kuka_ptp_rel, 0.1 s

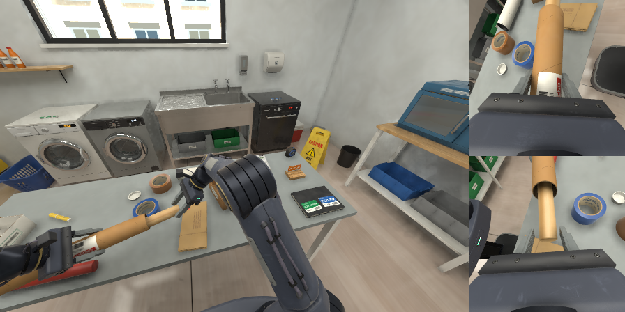R joints -46 52 -41 84 62 75 62, 471 99 144, -19 70 -69, 96 26 0, 52. L joints 26 7 -16 111 39 58 29, 405 342 147, 46 -54 -70, -88 -24 -40, 59. Torso joints 504. Base. Camera 57 -21 673, 78 -21 -60, -26 -97 0

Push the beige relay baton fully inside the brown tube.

R: PTP_REL {A1 0.97, A2 -0.28, A3 -0.27, A4 0.07, A5 -0.47, A6 0.66, A7 -0.80}
R: GRIP(16.0)
L: GRIP(48.6)
